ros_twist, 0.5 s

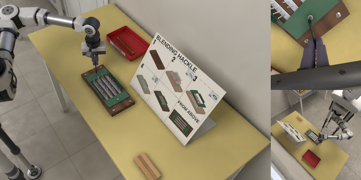R 680 65 71, -3 2 -100, -88 47 4, 4. Base. Camera 298 -818 1008, 37 51 -78, 81 -58 0

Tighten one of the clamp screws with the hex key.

twist: {linear: {x: 0.018, y: -0.020, z: 0.000}, angular: {x: -0.01, y: 0.01, z: -0.54}}
gripper: {position: 0.000}
cmd_vel: {linear: {x: 0.000, y: 0.000}, angular: {z: 0.000}}
